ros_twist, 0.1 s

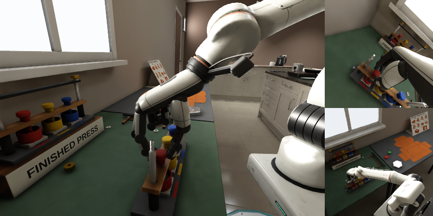R 528 133 118, 1 2 -100, 100 -3 1, 21, tips 22 43 176, 34 86 178, 9 84 178, -15 61 79, -31 59 72. Base. Camera 509 453 337, 4 -94 -33, -100 -4 0

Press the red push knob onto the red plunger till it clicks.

twist: {linear: {x: -0.003, y: 0.000, z: -0.042}, angular: {x: 0.00, y: 0.00, z: 0.00}}
gripper: {position: 0.006}
thumb: {thumb_x: 0.000, thumb_y: 0.000, thumb_z: 0.000}
index: {index_x: 0.000, index_y: 0.000, index_z: 0.000}
middle: {middle_x: 0.000, middle_y: 0.000, middle_z: 0.000}
ring: {ring_x: 0.000, ring_y: 0.000, ring_z: 0.000}
little: {little_x: 0.000, little_y: 0.000, little_z: 0.000}
cmd_vel: {linear: {x: 0.000, y: 0.000}, angular: {z: 0.00}}
